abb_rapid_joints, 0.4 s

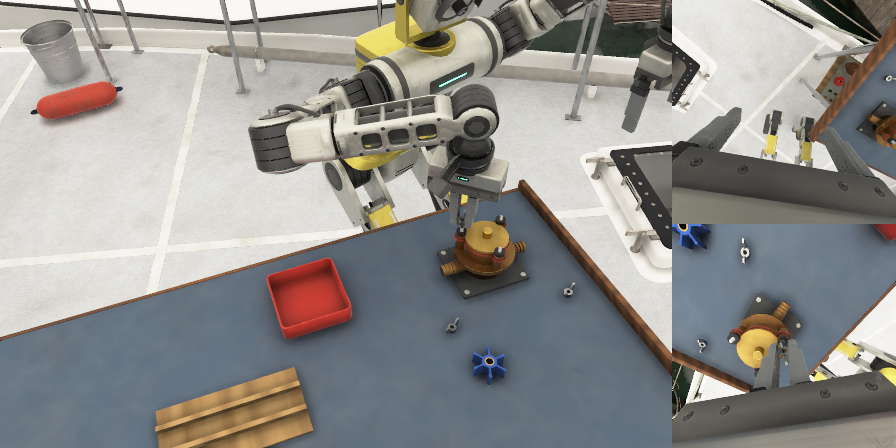R joints 128 52 -104 105 -63 99 -67, 395 -228 957, 0 0 -100, -86 -51 0, 13. L joints 138 22 -117 74 -47 98 -136, 459 132 1041, 0 0 -100, 0 -100 0, 110. Torso joints 237. Base. Camera 857 -721 1642, -61 34 -72, 55 83 -8
T_ROB_R: MoveAbsJ [128.1,51.6,-104.2,105.3,-63.4,99.4,-67.4], vmax, fine, tool0;
T_ROB_R: g_MoveTo 12.8;
T_ROB_L: MoveAbsJ [138.3,22.0,-117.1,73.7,-46.7,98.2,-136.0], vmax, fine, tool0;
T_ROB_L: g_MoveTo 110.0;
Set_torso [236.7];
Set_base [0.0,0.0,0.0];

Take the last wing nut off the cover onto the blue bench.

T_ROB_R: MoveAbsJ [134.4,66.0,-106.2,115.0,-63.4,105.1,-60.7], vmax, fine, tool0;
T_ROB_R: g_MoveTo 0.0;
Set_base [-0.1,0.0,0.0];
